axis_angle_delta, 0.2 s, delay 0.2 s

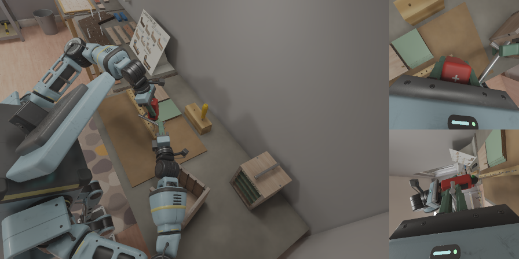R 529 -42 257, 34 94 -2, 0 -2 -100, 11. L 549 62 251, 27 -22 -94, -65 -76 -1, 42. Base. Camera 311 -527 944, 39 47 -79, 84 -52 11

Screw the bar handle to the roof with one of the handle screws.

right position: -0.8 -2.5 1.2; rotation: 0.99 0.09 0.07 0.1; gripper: 0.0
left position: -0.2 0.1 -1.2; gripper: 3.2
base: 0.0 0.0 -0.1
